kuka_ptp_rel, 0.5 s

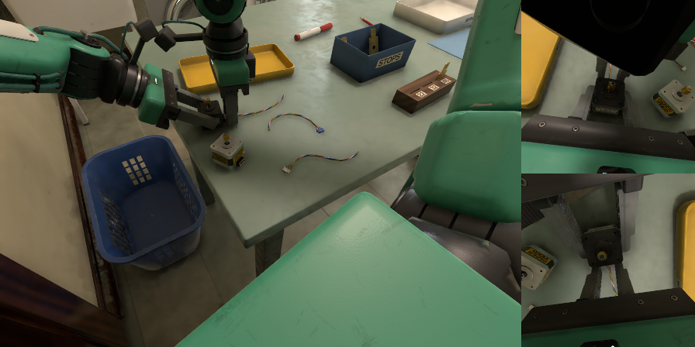R joints -29 135 32 121 122 -65 -19, 477 -279 15, 1 3 -100, 92 -40 0, 21. L joints 125 -6 -132 86 29 41 -102, 495 -241 21, -33 -75 -58, -92 40 0, 42. Torso joints 358. Camera 113 -51 344, 49 -41 -77, -64 -77 0

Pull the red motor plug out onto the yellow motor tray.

R: PTP_REL {A1 -0.14, A2 -0.15, A3 -0.07, A4 -0.18, A5 -0.05, A6 -0.05, A7 -0.26}
R: GRIP(0.4)
L: PTP_REL {A1 -0.11, A2 -0.08, A3 -0.02, A4 -0.13, A5 -0.03, A6 0.01, A7 0.02}
L: GRIP(20.0)
